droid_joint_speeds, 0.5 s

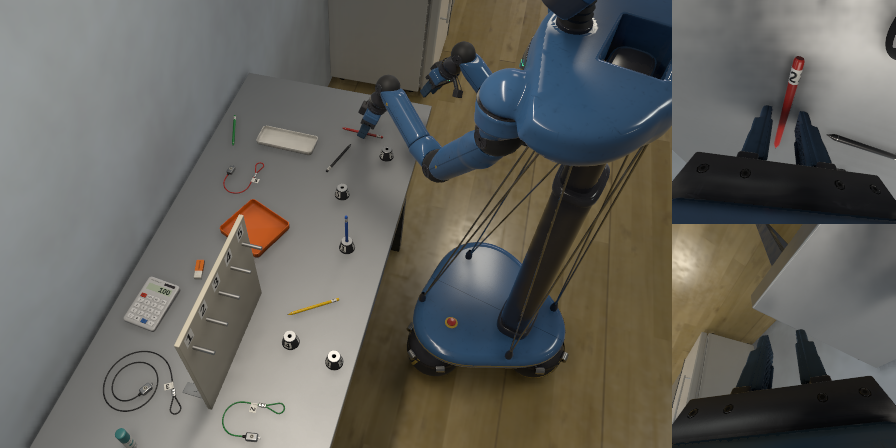R joints 6 -6 135 0 -102 19, 452 -257 89, 46 -5 -89, 39 91 15, 30. L joints -33 27 80 -14 -92 42, 584 -44 17, 33 7 -94, -21 98 0, 30. Torso joints 668. Base. Camera -141 1256 1476, 33 -50 -80, -85 -52 -2

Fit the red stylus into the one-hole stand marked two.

[0.00, 0.00, 0.00, 0.00, 0.00, 0.00, 0.68, 0.00, 0.00, 0.00, 0.00, 0.00, 0.00, 1.00, 0.000, 0.000, 0.000, 0.000]
